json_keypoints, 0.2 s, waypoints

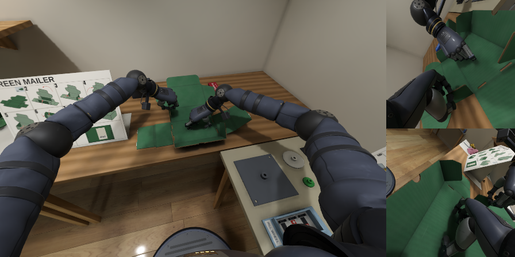R 586 -128 2, 8 -1 -100, 4 100 0, 40, tips 17 7 109, 16 80 109, 6 44 75, -10 40 66, -21 39 59. L 684 -5 68, 31 1 -95, -4 100 0, 0, tips 17 -38 107, 19 -51 109, 7 -44 69, -10 -40 61, -21 -40 56. Base. Head -11 47. Camera 124 -14 515, 67 -13 -73, -19 -98 0
{"right": {"points": [576.5, -126.5, 121.2, 585.1, -157.3, 1.8, 587.7, -97.7, 1.5], "thumb": [16.7, 7.1, 108.6], "index": [16.4, 79.6, 109.1], "middle": [6.1, 43.9, 74.7], "ring": [-9.7, 39.9, 65.8], "little": [-21.3, 39.1, 59.5]}, "left": {"points": [647.7, -6.4, 182.3, 684.0, 5.0, 68.1, 684.9, -14.9, 68.1], "thumb": [17.1, -37.6, 106.7], "index": [19.3, -50.9, 108.9], "middle": [6.6, -43.9, 68.7], "ring": [-9.7, -39.9, 61.2], "little": [-20.9, -40.0, 55.6]}, "base": [0.0, 0.0, 0.000], "head": [-0.192, 0.826]}

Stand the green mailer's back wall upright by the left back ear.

{"right": {"points": [578.5, -131.3, 103.0, 585.4, -163.4, -16.7, 588.3, -99.9, -16.7], "thumb": [18.9, 4.4, 108.7], "index": [15.3, 81.6, 110.1], "middle": [6.1, 44.0, 74.7], "ring": [-9.8, 39.5, 65.6], "little": [-21.0, 39.5, 59.5]}, "left": {"points": [617.9, -9.6, 173.4, 658.1, 2.1, 60.5, 659.0, -17.9, 60.5], "thumb": [20.8, -59.3, 91.0], "index": [24.8, -28.9, 88.6], "middle": [6.6, -43.9, 66.7], "ring": [-9.7, -39.9, 59.1], "little": [-20.9, -39.8, 53.9]}, "base": [-0.1, 0.0, 0.000]}
